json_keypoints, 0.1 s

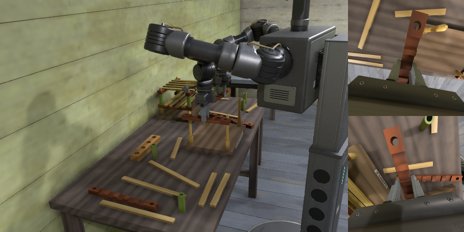R 569 -301 134, 0 0 -100, -100 -9 0, 28. L 363 190 198, 0 0 -100, 21 -98 0, 28. Base. Camera -342 1257 715, 59 -72 -37, -78 -62 -6
{"right": {"points": [569.7, -300.4, 254.2, 593.0, -298.6, 134.1, 545.6, -302.8, 134.3]}, "left": {"points": [363.2, 190.0, 317.5, 368.0, 166.9, 197.5, 357.9, 213.3, 197.5]}, "base": [0.0, 0.0, 0.000]}

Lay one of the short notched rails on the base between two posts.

{"right": {"points": [569.7, -300.1, 254.7, 579.4, -299.5, 134.7, 559.5, -301.3, 134.8]}, "left": {"points": [376.9, 157.5, 346.7, 379.1, 147.7, 226.7, 374.3, 167.4, 226.7]}}
